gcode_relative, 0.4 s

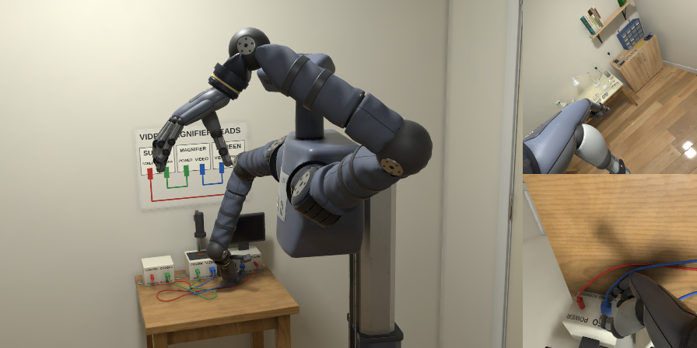R 178 -709 42, -45 -89 -9, 11 5 -99, 13, tips 15 27 124, 15 68 125, 6 43 74, -10 40 65, -21 39 59. L 337 403 658, 0 0 -100, -100 0 0, 96, tips 15 12 123, 21 -106 124, 4 -106 125, -13 -107 122, -28 -104 102. Base. Camera 348 1544 880, -11 -97 -21, -99 12 -3

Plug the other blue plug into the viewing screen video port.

T1 G91 G1 X3.0 Y6.5 Z4.0 A0.0 B0.0 C0.0 S11.9
T1 M100 (index) -0.5 -2.3 -0.1
